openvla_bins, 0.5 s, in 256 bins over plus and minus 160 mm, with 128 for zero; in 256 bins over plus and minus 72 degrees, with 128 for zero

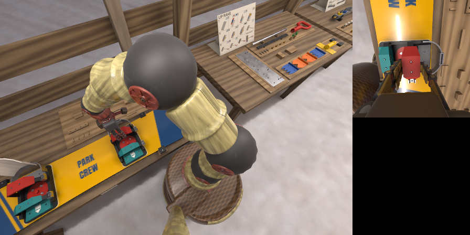R -307 81 764, -1 47 88, -52 -75 40, 50. Base. Camera 865, 0 -48 -88

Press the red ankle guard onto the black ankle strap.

129 135 140 128 128 128 79 128 128 128
